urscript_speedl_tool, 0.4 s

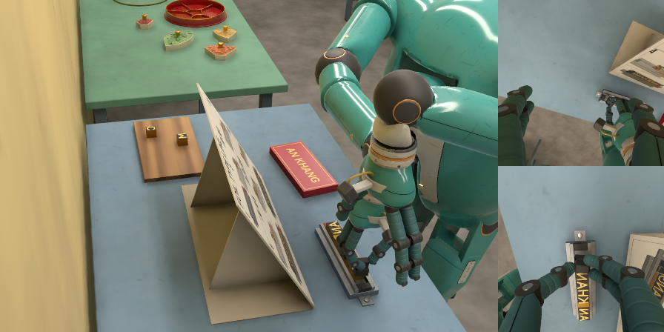R 237 756 812, 0 100 0, -97 0 -24, 14, tips 0 -16 146, 12 12 145, -12 18 147. L 202 582 662, 0 100 0, -50 0 87, 126, tips 0 75 145, 12 -74 147, -12 -74 147. Base. Camera 836, 2 57 82, 100 -3 0

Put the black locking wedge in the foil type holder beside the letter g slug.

speedl(in_tool([0.005, -0.004, 0.009, 0.01, 0.02, -0.33]), a=5) # right
rq_move(255) # right
set_thumb([0.000, 0.002, -0.002]) # right
set_index([0.000, 0.000, 0.000]) # right
set_middle([0.000, 0.000, 0.000]) # right
speedl(in_tool([0.000, 0.000, 0.000, 0.00, 0.00, 0.00]), a=5) # left
rq_move(0) # left
set_thumb([0.000, 0.000, 0.000]) # left
set_index([0.000, 0.000, 0.000]) # left
set_middle([0.000, 0.000, 0.000]) # left
set_base([0.000, 0.000, 0.000])
